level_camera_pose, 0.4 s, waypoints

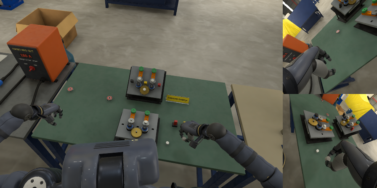R 248 797 430, 0 100 0, -57 0 82, 5, tips 14 32 124, 16 59 126, 7 45 62, -10 43 56, -22 41 51. L -395 765 500, 0 100 1, -30 1 -95, 17, tips 15 -25 125, 15 -69 126, 7 -43 74, -10 -40 66, -21 -39 59. Base. Camera 938, 3 74 67, 100 -4 0
R562699358500600500443500582005t500500500i500500500m500500500r500500500l500500500 L401691375500600501470501405017t500500500i500500500m500500500r500500500l500500500 B500500500

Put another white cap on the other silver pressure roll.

R528700376500600500442500582000t501511497i502488496 Li501500500l500499499
